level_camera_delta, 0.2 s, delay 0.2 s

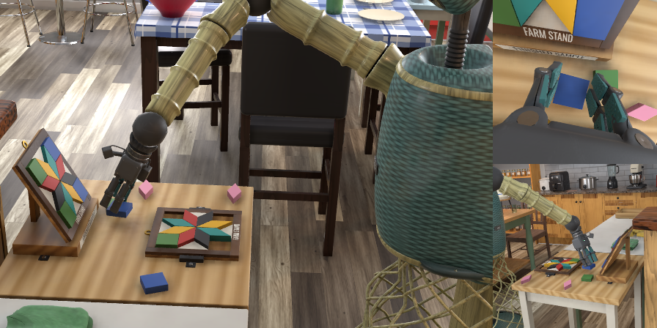R -313 948 1787, -42 90 8, 20 0 98, 53. Camera 1021, 1 42 91, 100 -3 0

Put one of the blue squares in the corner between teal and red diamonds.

R577485509500490500490
